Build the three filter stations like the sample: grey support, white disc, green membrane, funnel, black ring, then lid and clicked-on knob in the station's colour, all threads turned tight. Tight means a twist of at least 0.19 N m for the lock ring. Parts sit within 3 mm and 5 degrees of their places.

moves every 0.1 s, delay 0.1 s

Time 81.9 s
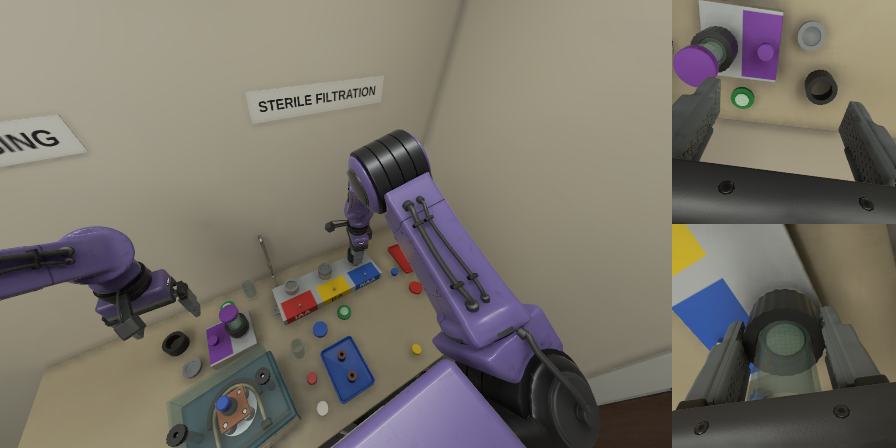C544 R517658373501600500477500597055e517541315 L412620298500600500410500457094e411519228

R500499499500473500510
R500499499500453500509
R500499500500435500500
R500500500500429500500
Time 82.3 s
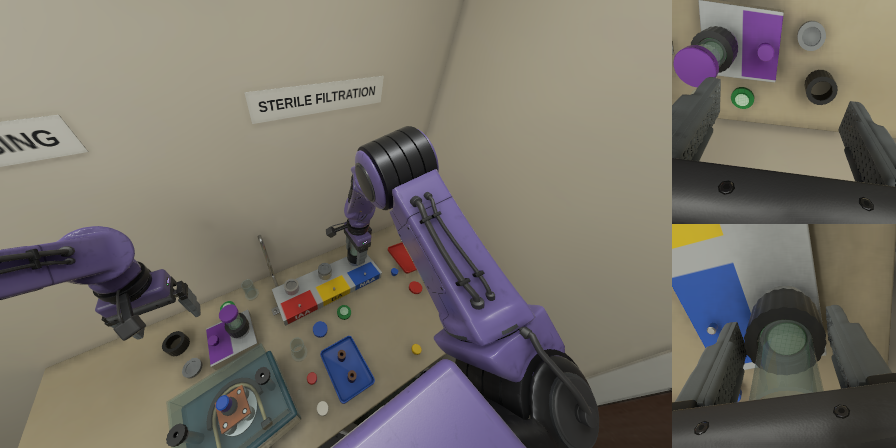C544 R517658373500600501449500586064e520540316 L412620298500600500410500457094e411519228

R500500501500428500500
R499500501500428500500
R499500500500427500500
R500500500500427500500
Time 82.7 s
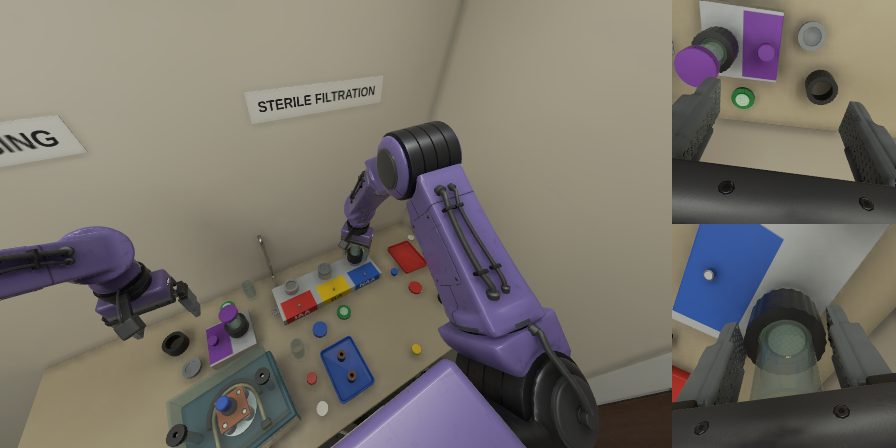C544 R517658373500600501404500526064e527539319 L412620298500600500410500457094e411519228

R500500500500427500500
R500499500500427500500
R500499500500427500500
R500499500500427500500
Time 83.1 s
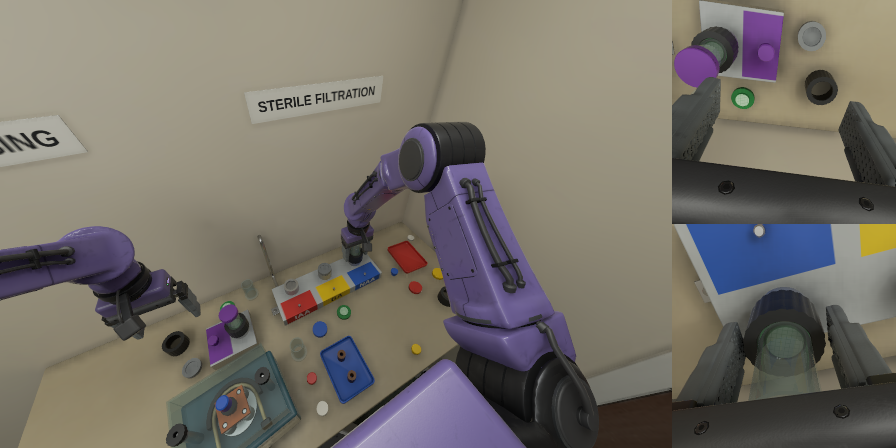C544 R517658373500600500413500451064e536539322 L412620298500600500410500457094e411519228

R500500500500427500500
R500500500500434500485
R500500500500466500500
R500500500500504500500
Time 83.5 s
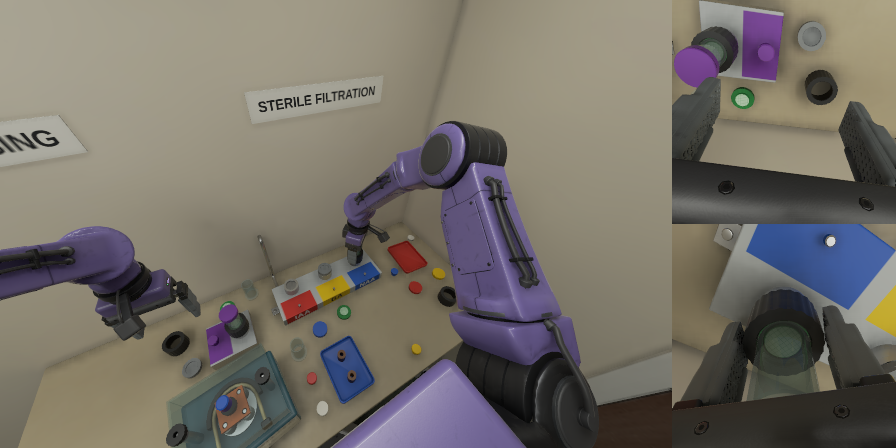C544 R517658373500600500470500405055e545540324 L412620298500600500410500457094e411519228

R500500500500535500500
R500500500500551500500
R500500500500557500500
R500500500500555500500
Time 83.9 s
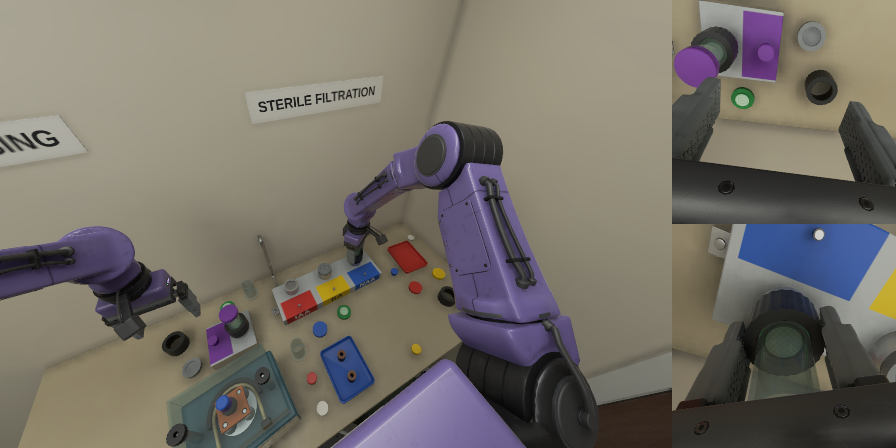C544 R517658373499600500443499418055e543540324 L412620298500600500410500457094e411519228

R500500500500541500500
hold
hold
hold
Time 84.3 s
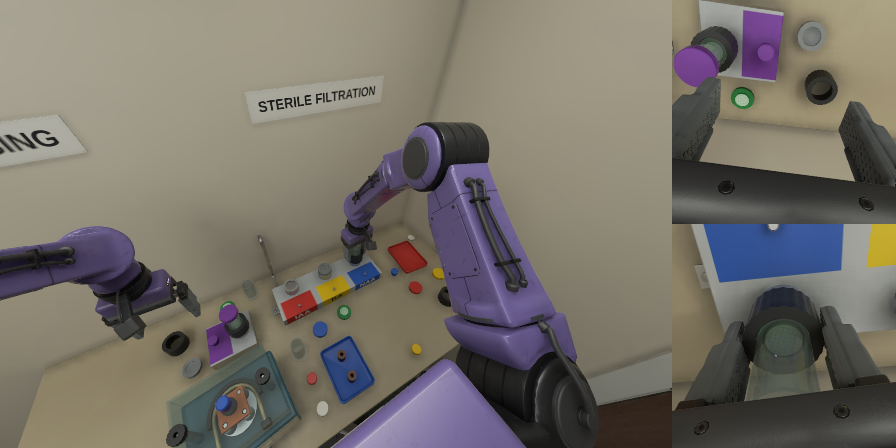C544 R517658373499600500416500446055e538539322 L412620298500600500410500457094e411519228

hold
hold
R501500498500502500513
hold
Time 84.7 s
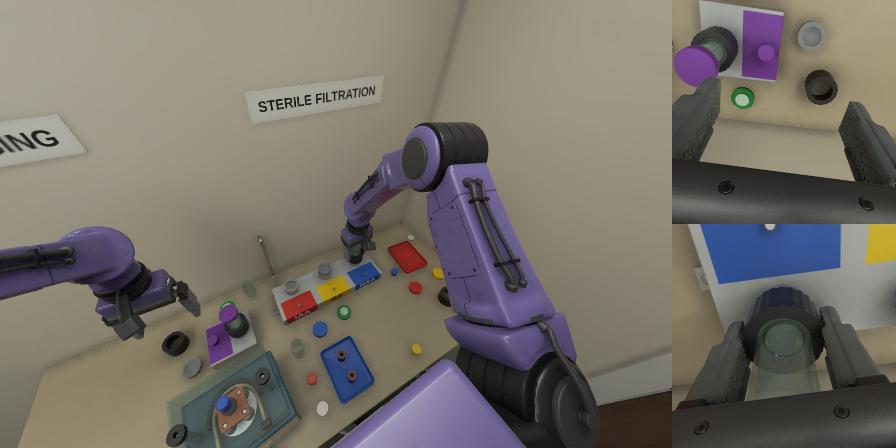C544 R517658373499600501414500448055e537539322 L412620298500600500410500457094e411519228

hold
hold
hold
hold
R501483500
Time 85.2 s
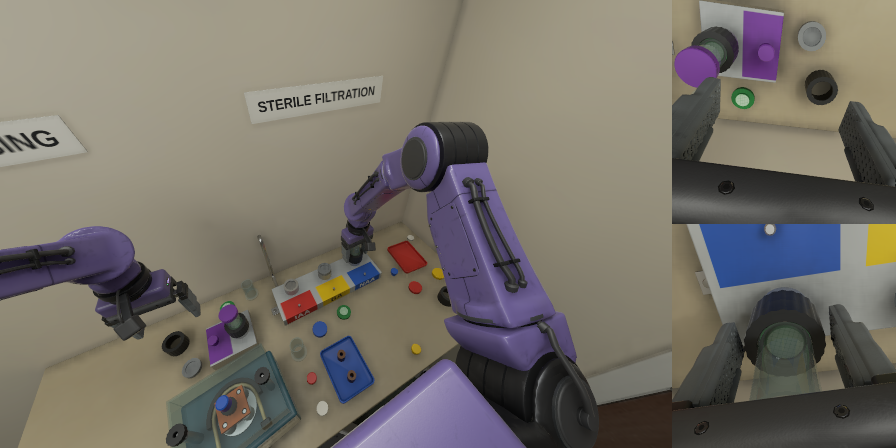C544 R517658373499600501414500450068e537539322 L412620298500600500410500457094e411519228

R502465499500501500500
R505444498500503500500
R509433495500506500500
R518434492501511500500
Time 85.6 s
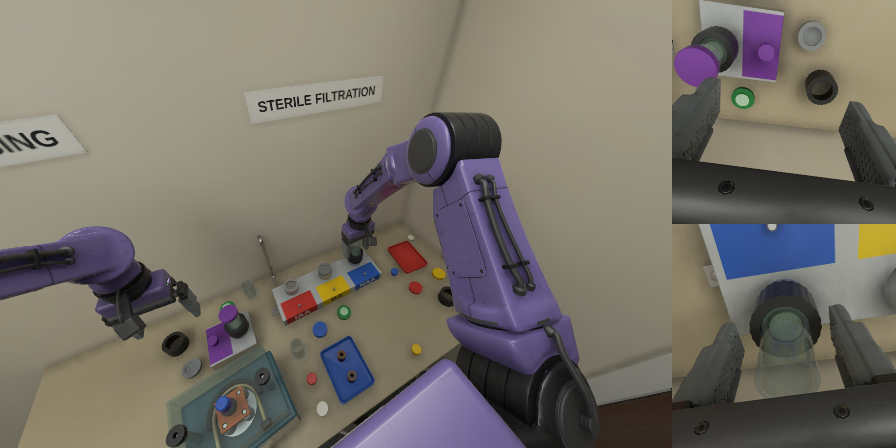C544 R517650372499600501413500450068e539534318 L412620298500600500410500457094e411519228

R528442489501516500500
R538459489501521500500
R544476490502525501480
R548493495502527500500
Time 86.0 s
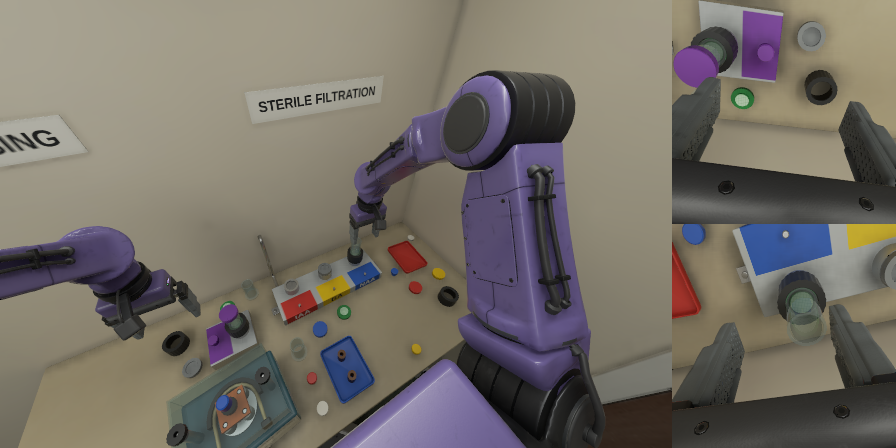C544 R524631370499600502407500463068e544522308 L412620298500600500410500457094e411519228

R549505500502527500500
R549514509502527500500
R547519516502527500500
R544522523503528499500
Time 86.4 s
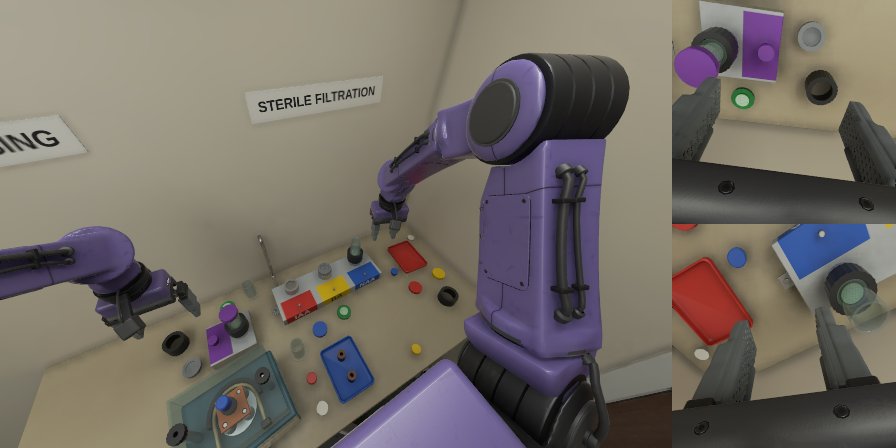C544 R539631369500600505400500491048e548519305 L412620298500600500410500457094e411519228

R541523529503528499500
R537523534503528499500
R534523537503527499500
R531523539503527498500
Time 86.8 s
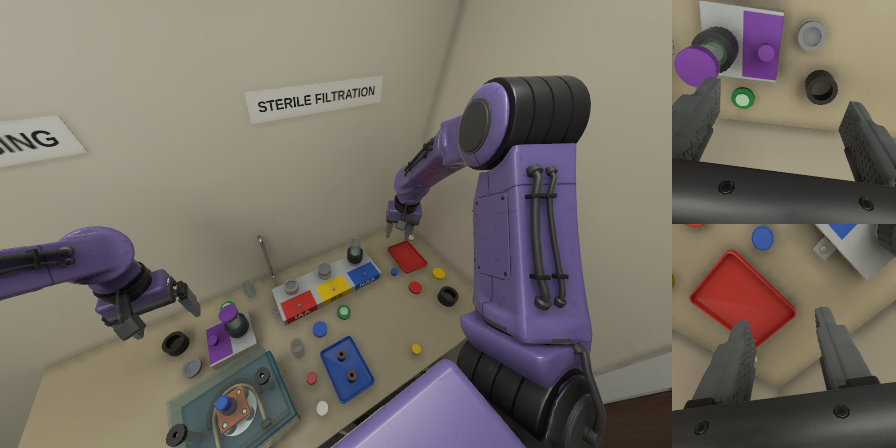C544 R552637377502600507402500521048e549525312 L412620298500600500410500457094e411519228

R531523541503527498500
R529523541503527498500
R529524541503528498500
R530528540503528498500
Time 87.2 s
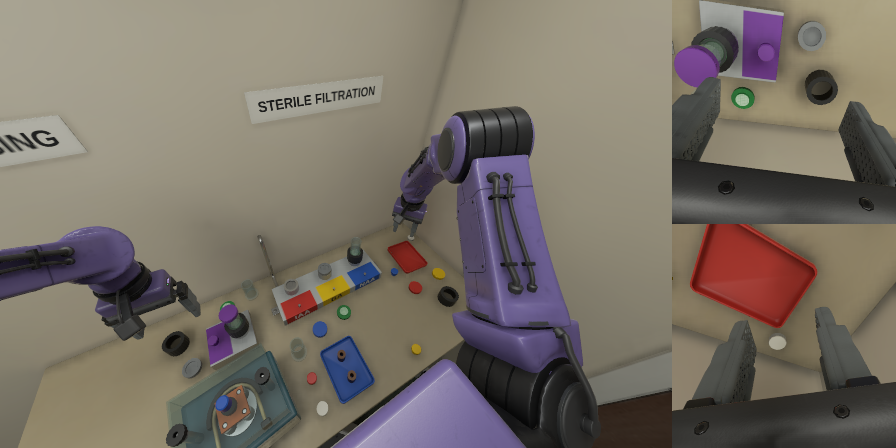C544 R562645389506599508412501548048e548536321 L412620298500600500410500457094e411518228

R531534539503527498500
R533542537502527498500
R534549533502525498500
R528548524502520498500
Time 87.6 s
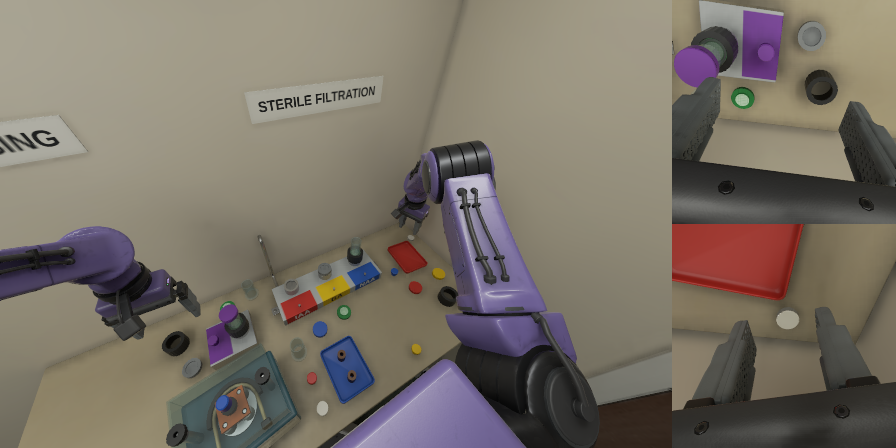C544 R571654402510599508430502571048e549552330 L412620298500600500410500457094e411518228

R520542515502513499500
R510528507
R504515502501503500500
hold
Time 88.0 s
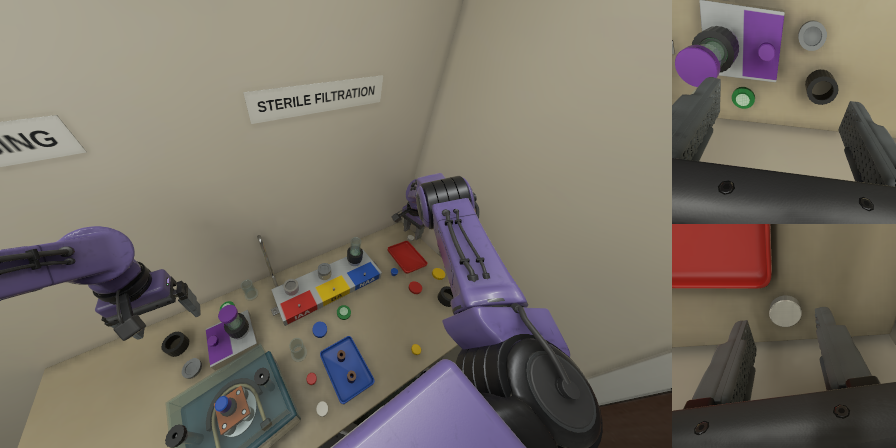C544 R579668407513599507444502583048e552570334 L412620298500600500410500457094e411518228

hold
hold
hold
R500506501
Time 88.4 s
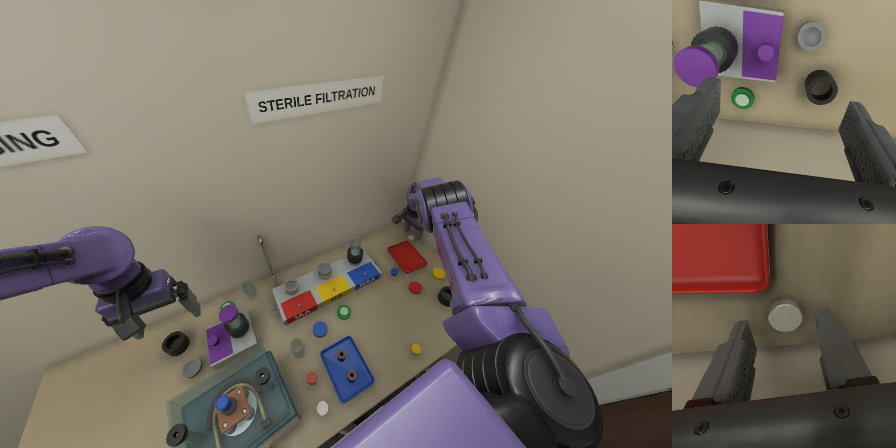C544 R579669408513599507445501583048e553572334 L412620298500600500410500457094e411519228

R499511502
R499513502
R500512501
R500508500
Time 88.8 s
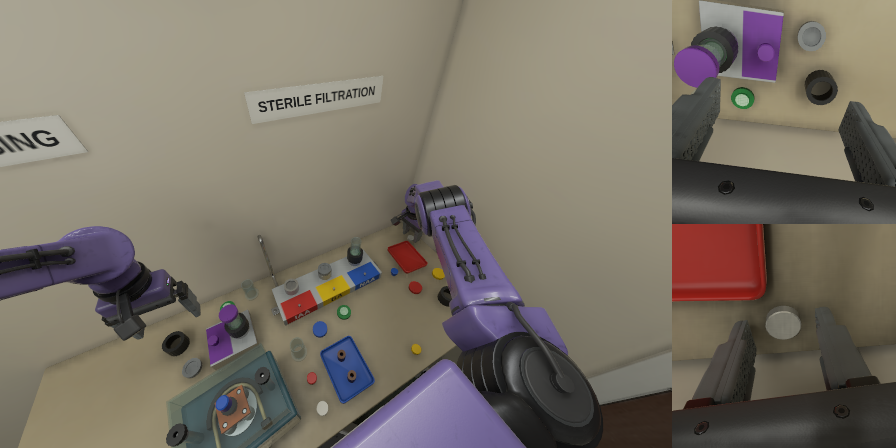C544 R579672408513599507445501583048e553575334 L412620298500600500410500457094e411519228

hold
hold
R500500500500500500474
hold
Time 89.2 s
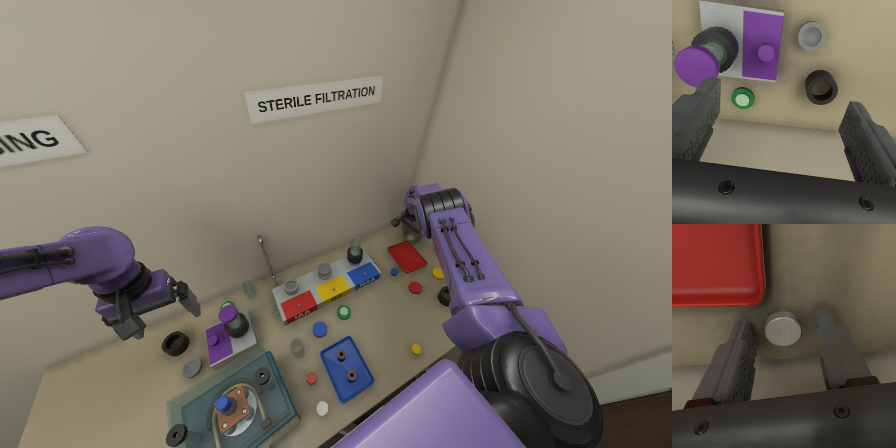C544 R579674408513599507445501583048e553576334 L412620298500600500410500457094e411519228

hold
hold
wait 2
R495487497500498500500
R490473494500496500500
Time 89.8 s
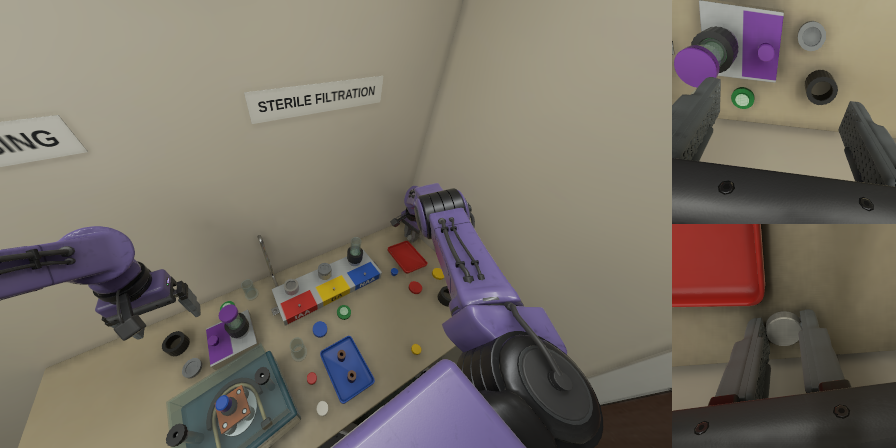C544 R579674408513599507445501583027e553577334 L412620298500600500410500457094e411519228

R479455489500491500500
R470445482500487500500
R459442476500482500500
R452446471500479500500
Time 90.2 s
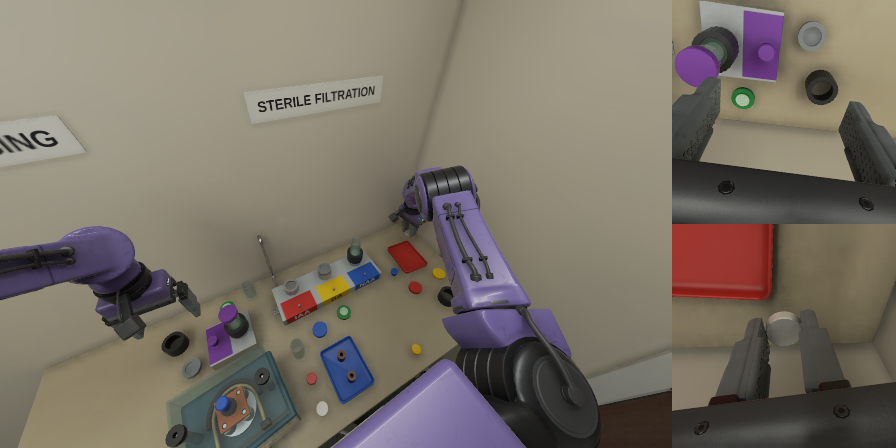C544 R572661405512599509437501578027e550563333 L412620298500600500410500457094e411519228

R445453467499476500500
R440460465499474499500
R437465464499473499500
R435467463499473500500
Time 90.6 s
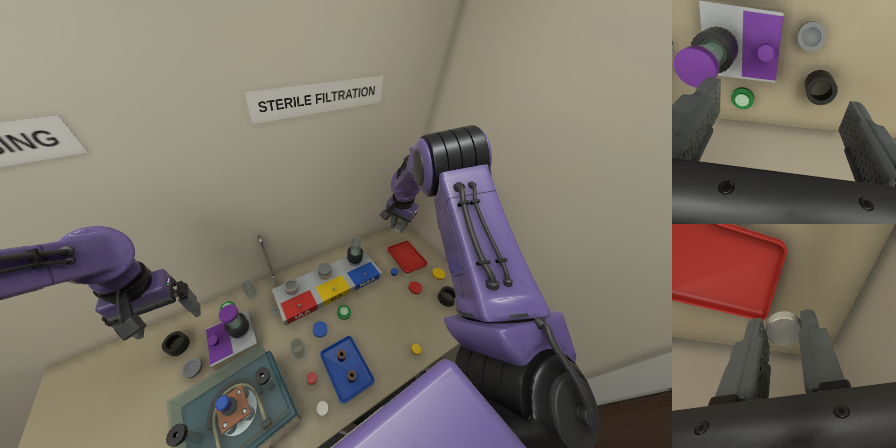C544 R558648397510599512422501563027e542542325 L412620298500600500410500457094e411519228

R435467462499472500500
R435468462499472500500
R435470462499472500500
R435475462499472500500
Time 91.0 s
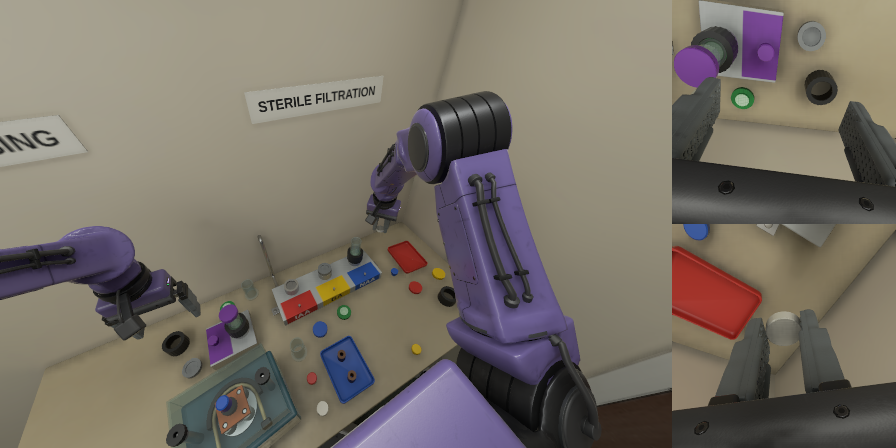C544 R539638386507599514407501538027e535529314 L412620298500600500410500457094e411519228

R434483462499472500500
R434492462500472500500
R435504463500472500500
R436517463500473501500
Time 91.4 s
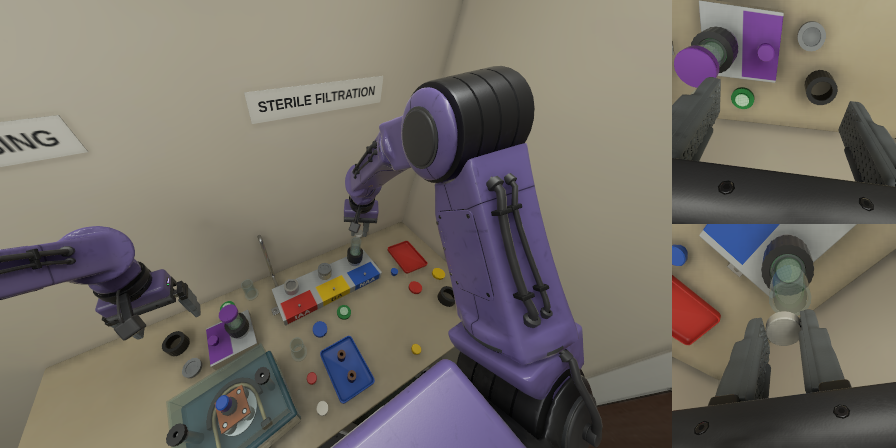C544 R516632373503599516400502506027e530522304 L412620298500600500410500457094e411519228

R440531464499474500500
R444540467499476500500
R454539473499480500500
R466531480500485501500
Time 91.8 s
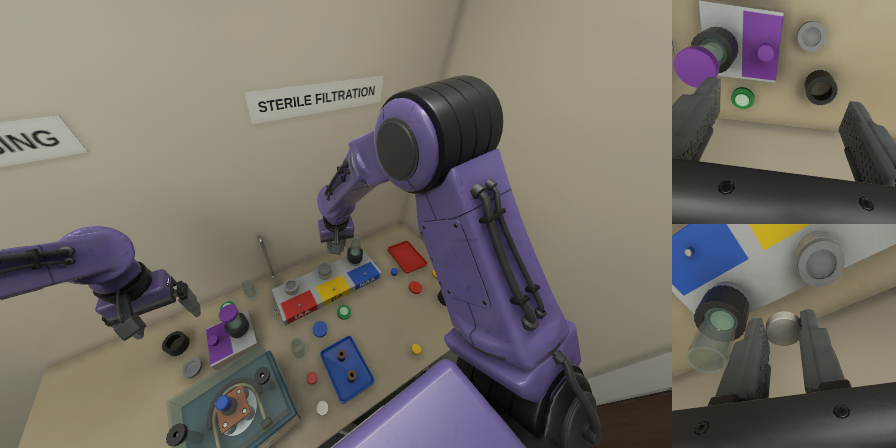C544 R498640363499599515402502478027e523524302 L412620298500600500410500457094e411519228

R480519488
R490509493
hold
hold
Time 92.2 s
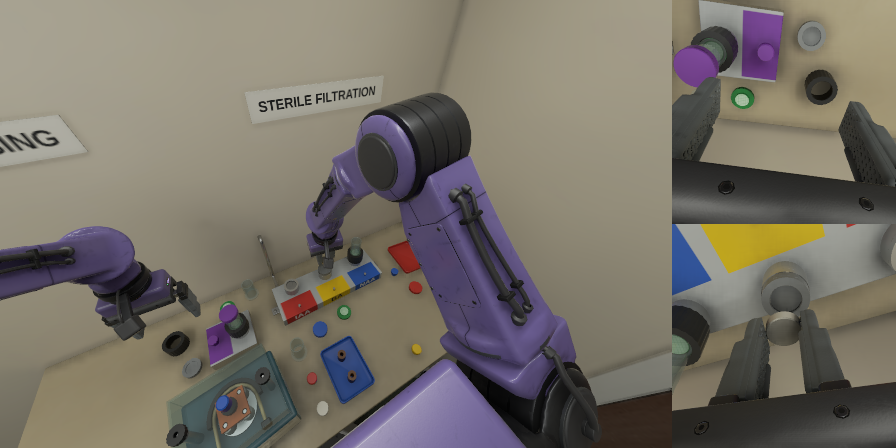C544 R491647359496599515405501469027e519527304 L412620298500600500410500457094e411519228

hold
hold
R499509501
R499518501
R499524501
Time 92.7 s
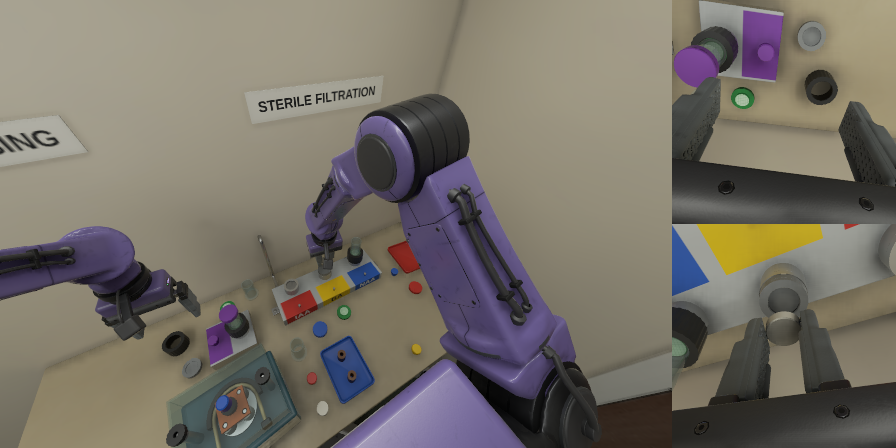C544 R490648359496599515405501469027e518528304 L412620298500600500410500457094e411519228

R500525501
R500520500
R500515500
R500510499
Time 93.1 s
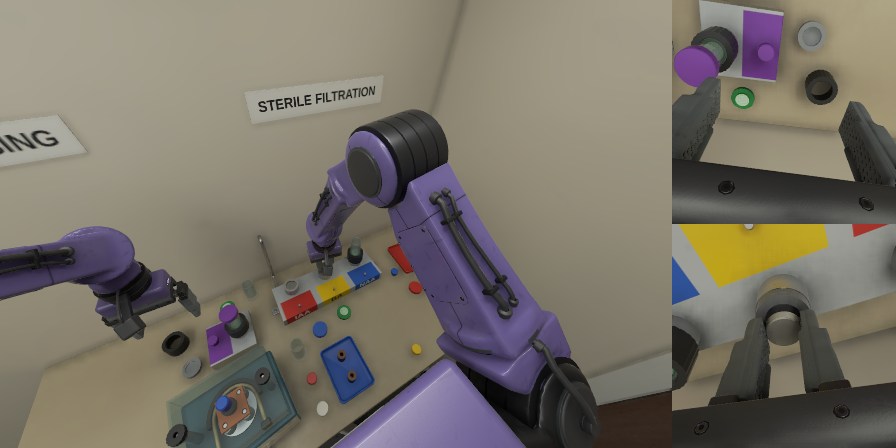C544 R490655359496599515405501469027e516532307 L412620298500600500410500457094e411518228

hold
hold
R500502500
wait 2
R501487500
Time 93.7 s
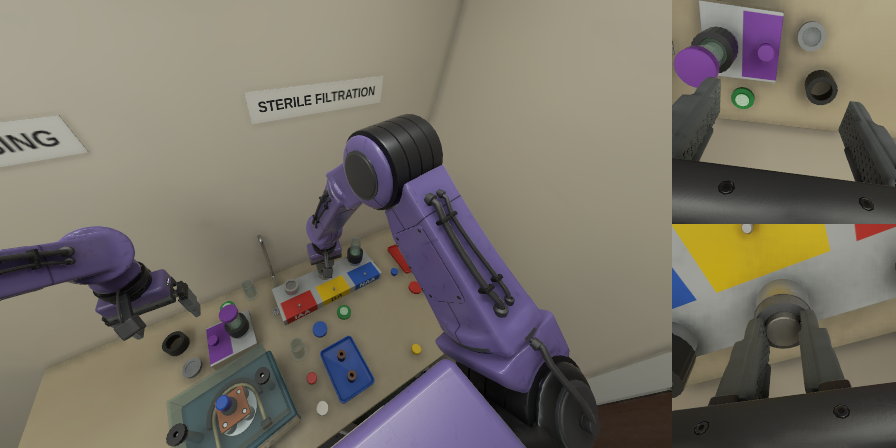C544 R490657359496599515405501469026e516534308 L412620298500600500410500457094e411519229

R501475500
R500473500
hold
R500492499
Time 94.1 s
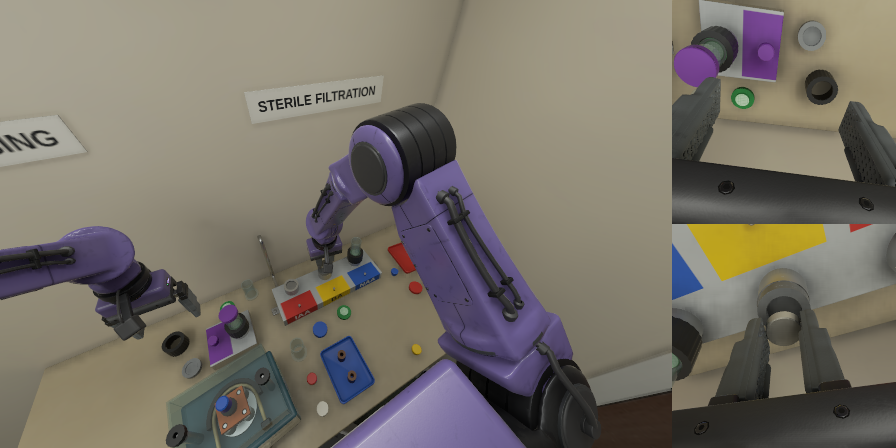C544 R490651359496599515405501469027e517530306 L412620298500600500410500457094e411519228

hold
hold
hold
R500510500
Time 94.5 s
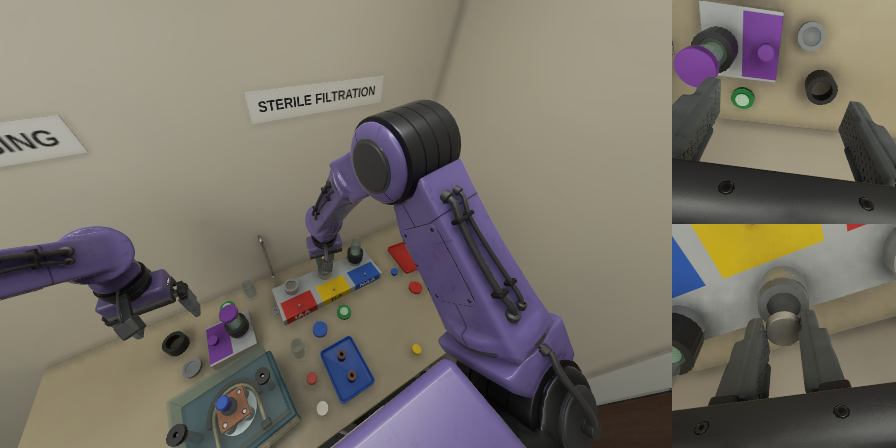C544 R490650359496599515405501469027e518529305 L412620298500600500410500457094e411519228

R501519499
R501523499
R500519501
R500512501
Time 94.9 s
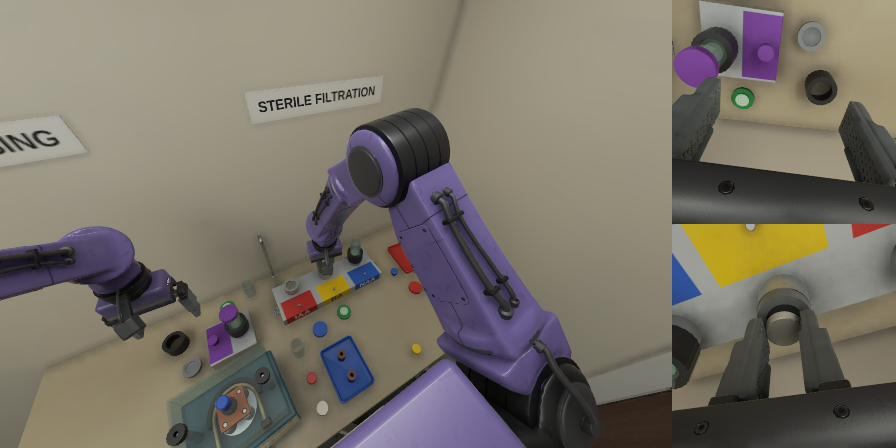C544 R490655359496599515405501469027e516532307 L412620298500600500410500457094e411519228

hold
R500503499
hold
hold
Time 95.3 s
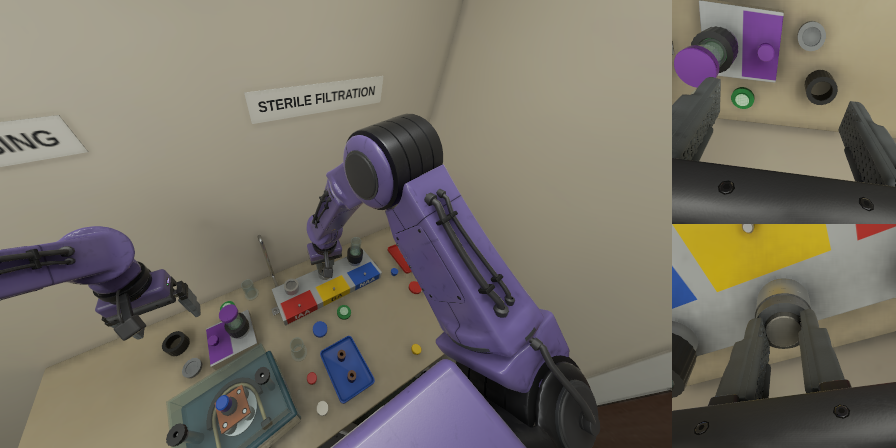C544 R490657359496599515405501469026e516534308 L412620298500600500410500457094e411519228

hold
R500502500500500500513
hold
hold
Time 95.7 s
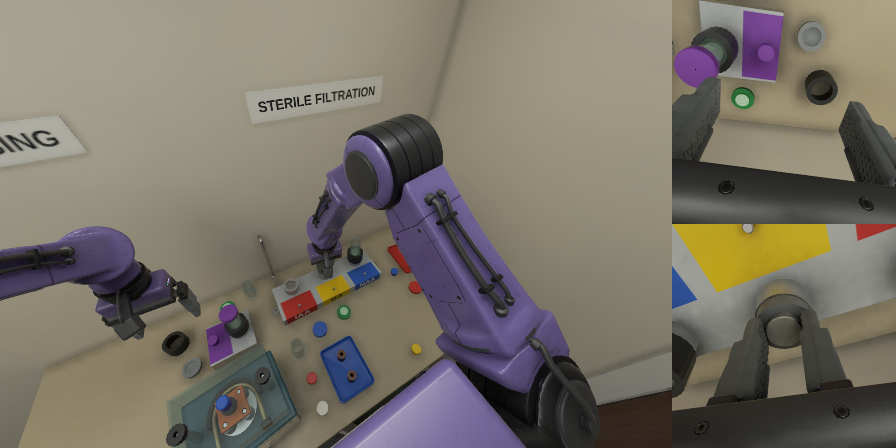C544 R490657359496599515405501469040e516534308 L412620298500600500410500457094e411519228

hold
R500501500
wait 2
R507493486498498499500
R515487472496496499525
R525489453493494498500
R531498441491493498500
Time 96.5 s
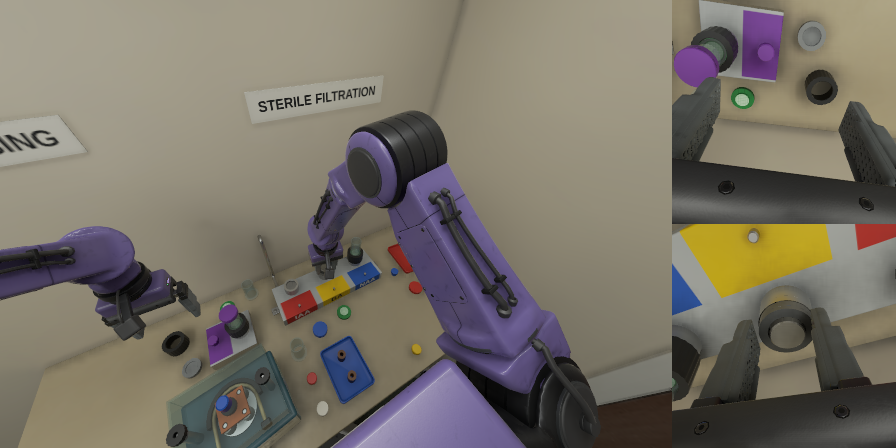C544 R492656356496599514406501467057e517531307 L412620298500600500410500457094e411518228

R533517436491492497500
R531533440491493497500
R525541450493494497500
R519540462494495498500
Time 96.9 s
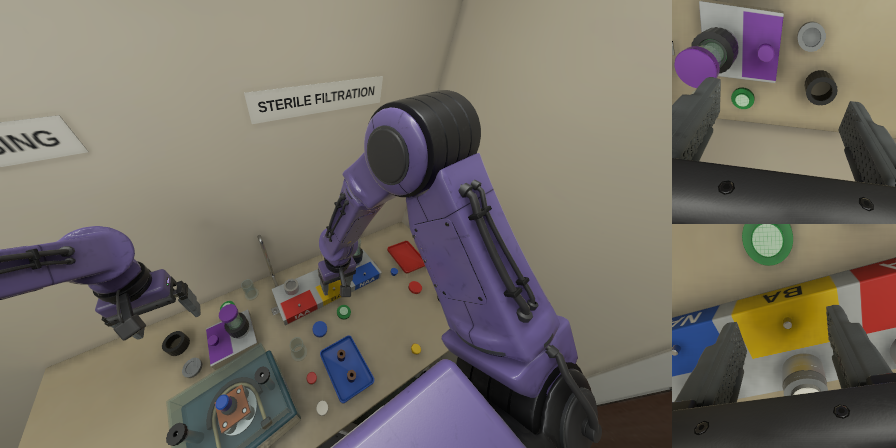C544 R501658338498600505408500460064e521527306 L412620298500600500410500457094e411519229

R513528476
hold
hold
hold
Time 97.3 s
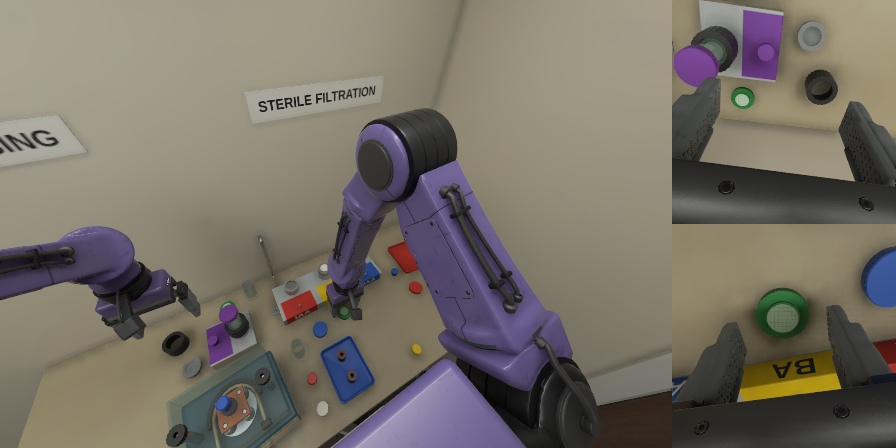C544 R506668328500600500410500456064e519532309 L412620298500600500410500457094e411518228

hold
hold
R499509501
R499516501
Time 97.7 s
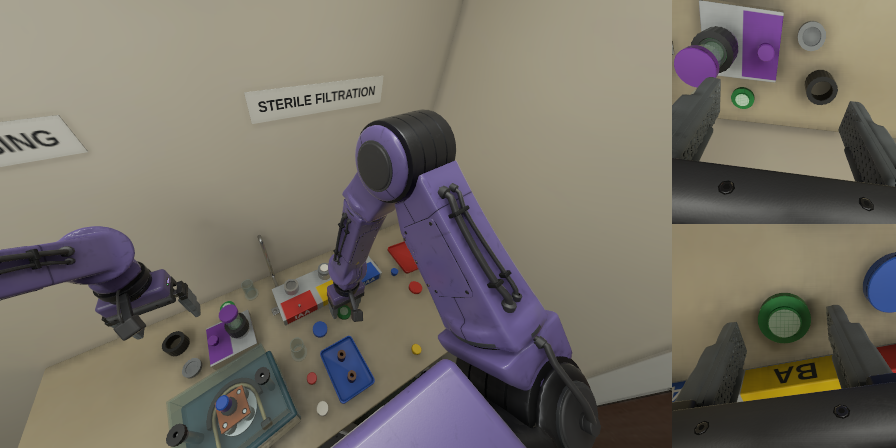C544 R506668328500600500410500456064e519533310 L412620298500600500410500457094e411518228

R499519501
R499517501
hold
hold
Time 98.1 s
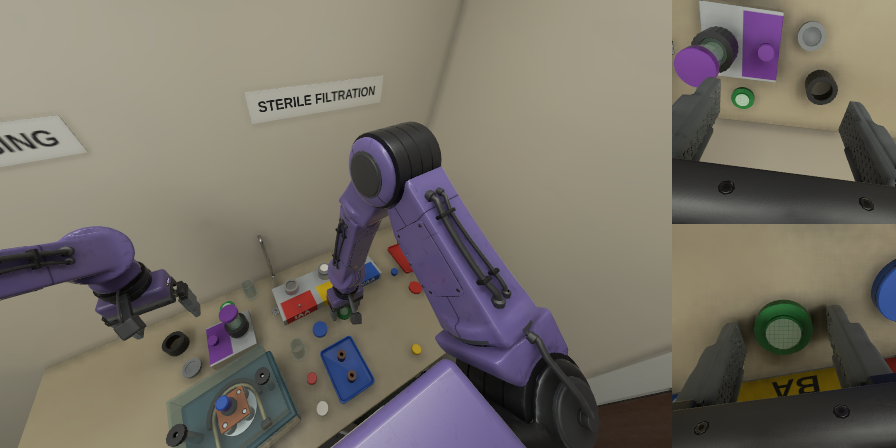C544 R506674328500600500410500456064e518537312 L412620298500600500410500457094e411518228

hold
R500500500500500500475
hold
hold
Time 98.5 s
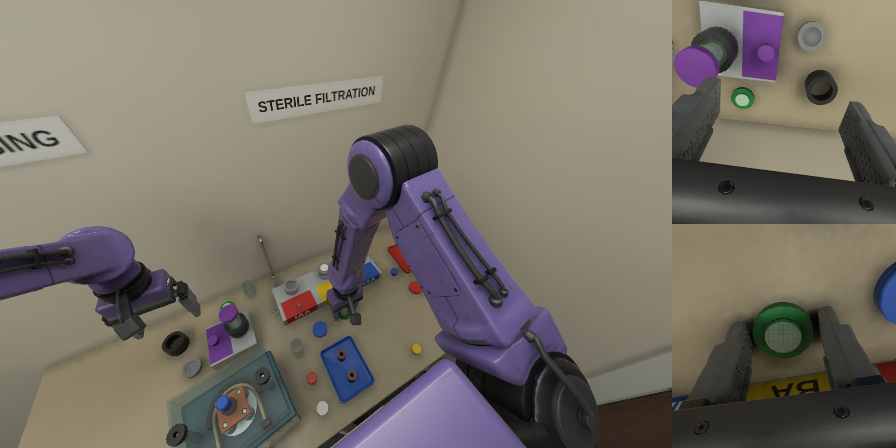C544 R506675328500600500410500456043e517538313 L412620298500600500410500457094e411519228

hold
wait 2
R499486502
R497471506500499500500
R492453515500496500500
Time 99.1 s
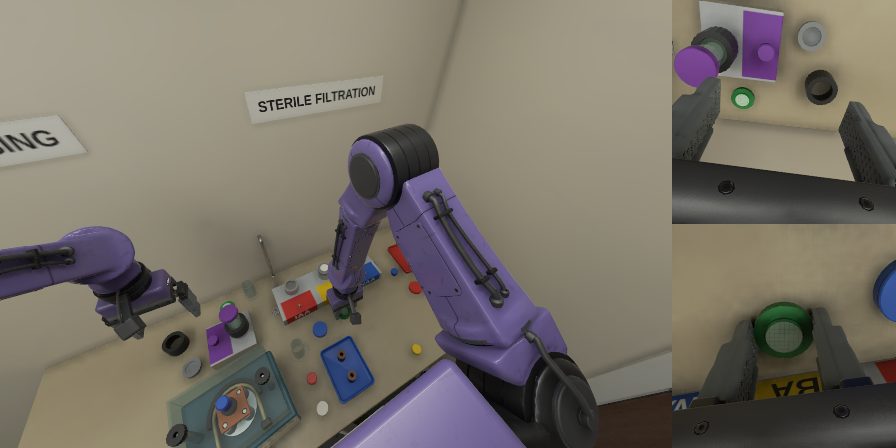C544 R506673329500600500410500456043e517537312 L412620298500600500410500457094e411519228

R488443524500494500500
R481442537500491500500
R476446547500488500500
R471456557500486499500
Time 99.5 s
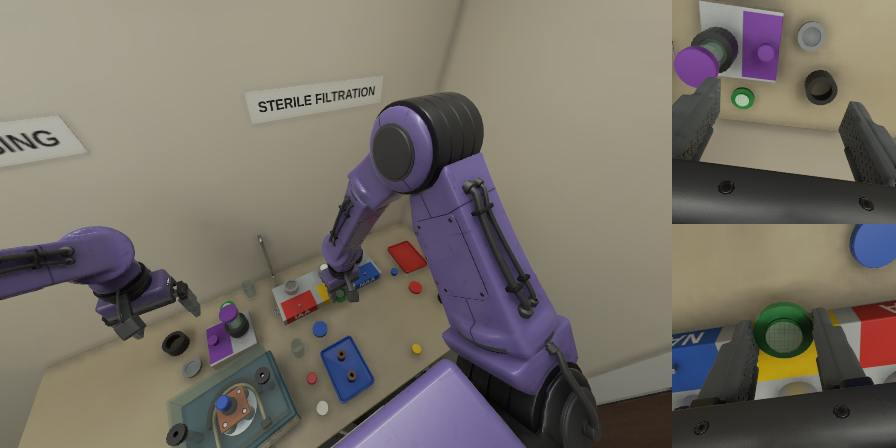C544 R502657337499600500413499450043e523527307 L412620298500600500410500457094e411519229

R469465561500485499500
R473475554500487500500
R479484542500490500500
R487491525
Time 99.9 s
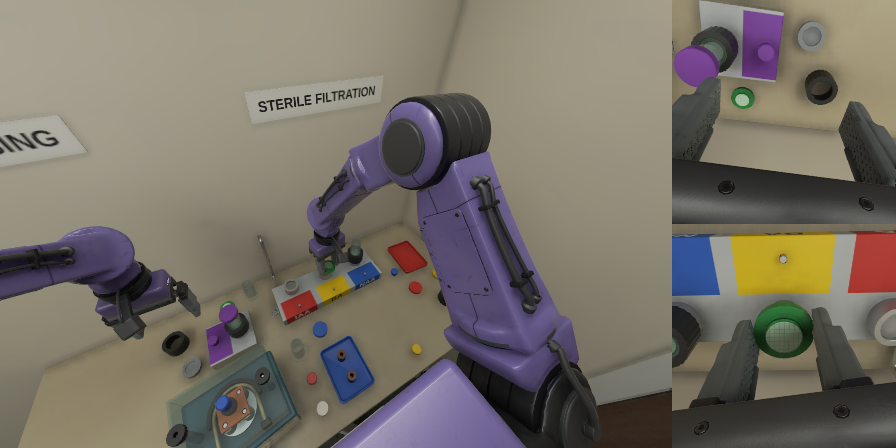C544 R493646354500600499422500438043e526528308 L412620298500600500410500457094e411518228

R494495513501496500500
hold
hold
R500500500
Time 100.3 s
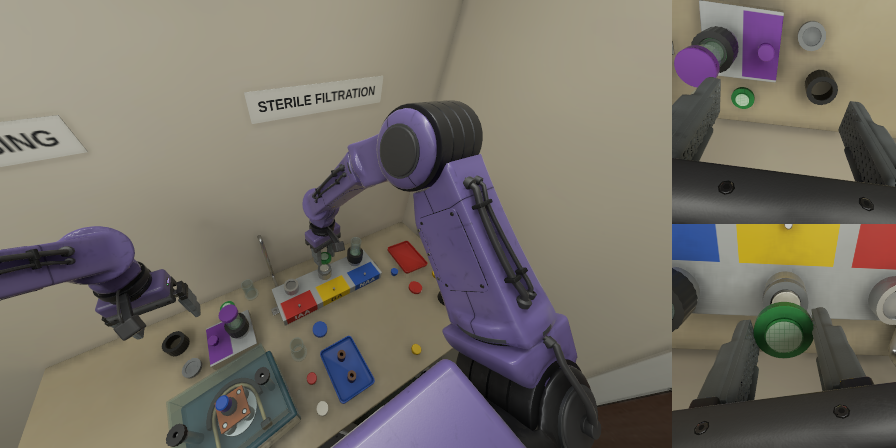C544 R491644359500600500425500434043e526530311 L412620298500600500410500457094e411519228

hold
R500502500
R499512500
R499522499
R499530499
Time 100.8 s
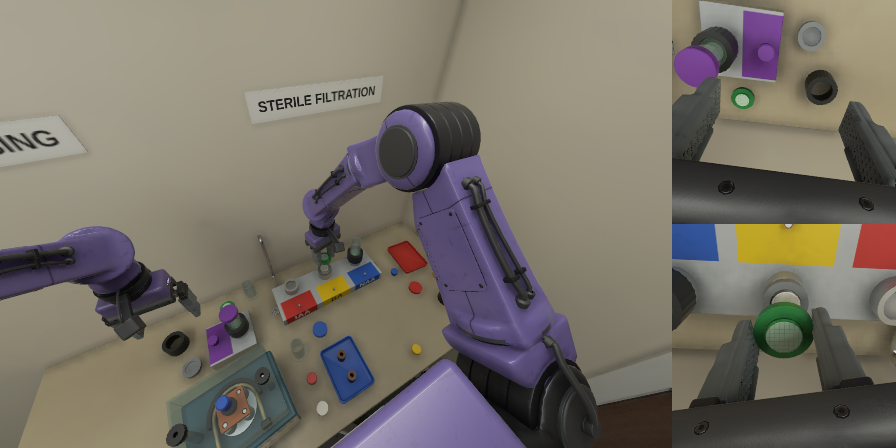C544 R491646359500600500425500434043e526530311 L412620298500600500410500457094e411519228

R499531500
R499525501
R500519500
R500512500
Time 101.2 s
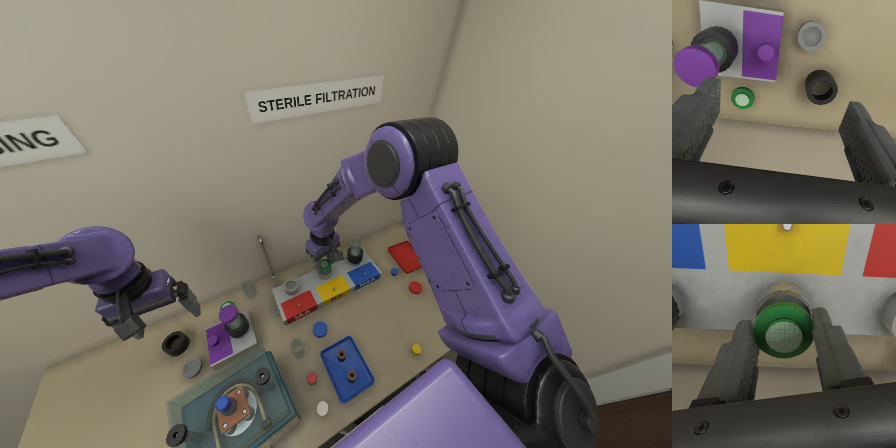C544 R490655359500600500425500434043e523535314 L412620298500600500410500457094e411518228

R500507499
hold
hold
R500501500
hold
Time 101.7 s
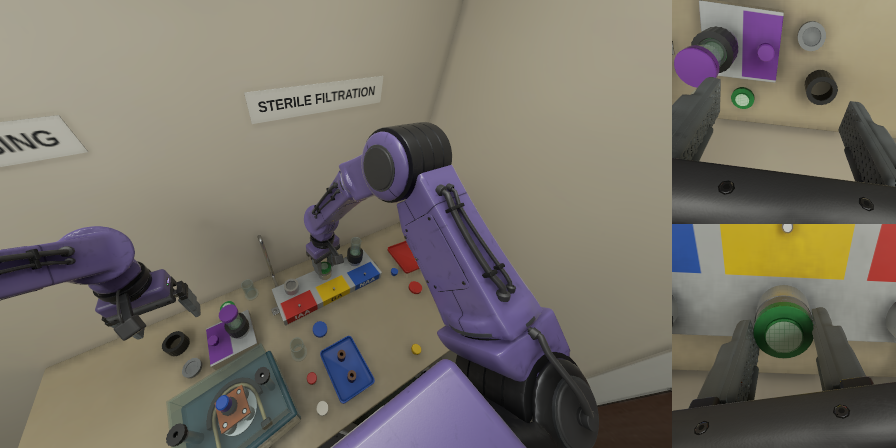C544 R490657359500600500425500434043e522537315 L412620298500600500410500457094e411519228

hold
R500501500500500500513
hold
hold
hold
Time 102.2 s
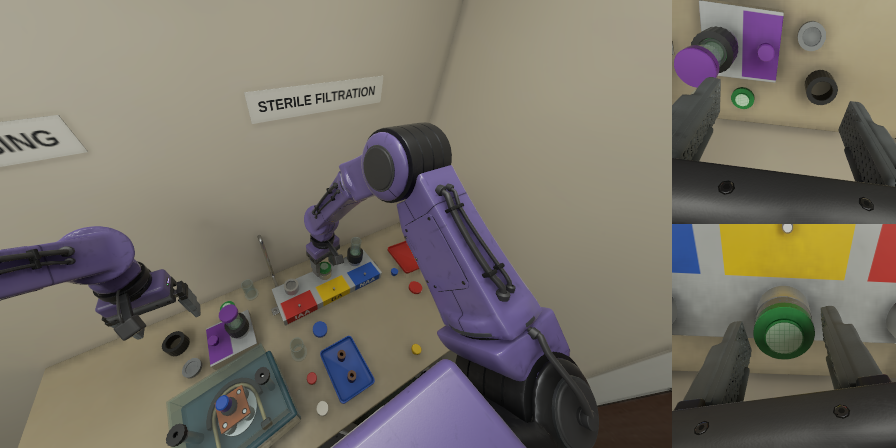C544 R490657358500600500425500434056e522538315 L412620298500600500410500457094e411519228

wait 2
R503489497500499500500
R507479493500497500500
R517474479500490500500
R527477463500483500500
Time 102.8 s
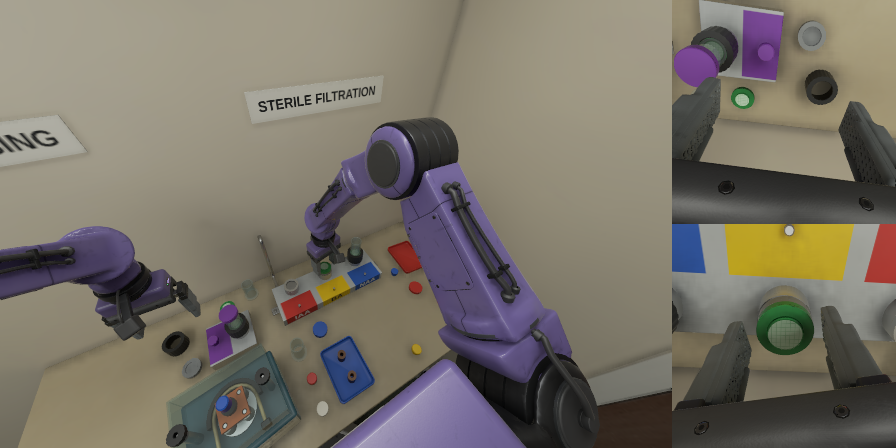C544 R491654357500600500426500433056e523536314 L412620298500600500410500457094e411518228

R529485447499478500500
R524493438499475500500
R508498434499474500500
R492501433500473500500
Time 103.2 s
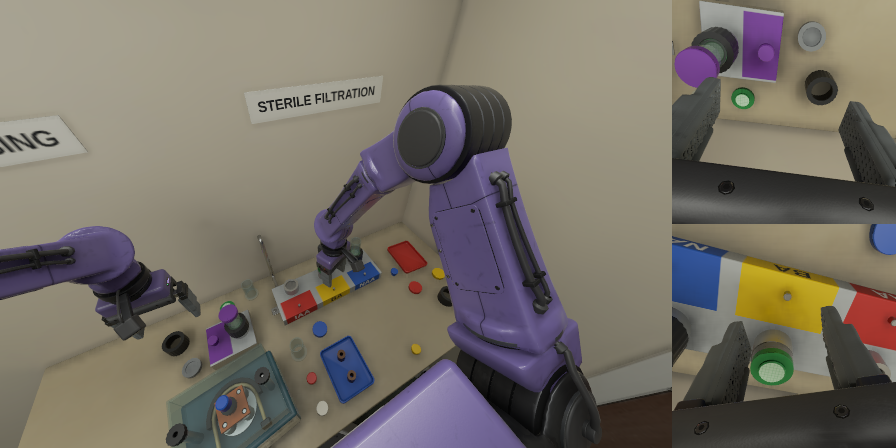C544 R499649342500600500443500418056e530525308 L412620298500600500410500457094e411519228

R475502436500473500500
R464502440500473499500
R457502443499474499500
R454503446499473500500
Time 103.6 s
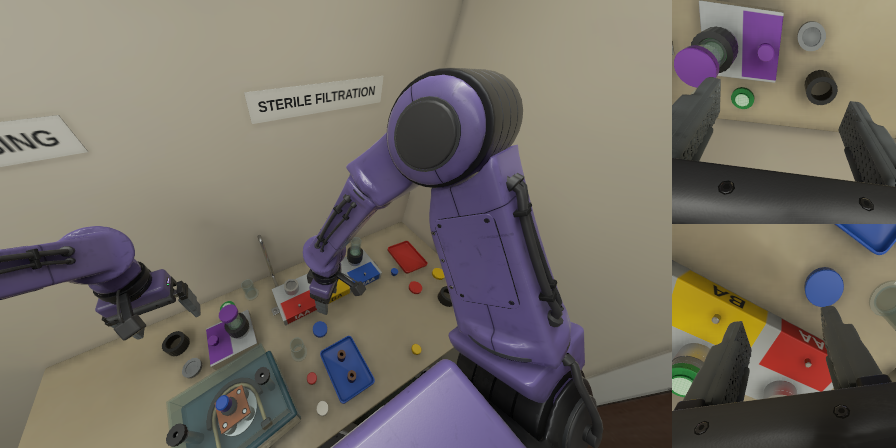C544 R492649323500600500468500405056e526521300 L412620298500600500410500457094e411519228

R454506445499473500500
R458509445499474500500
R468514453499479500500
R479517464500485501500
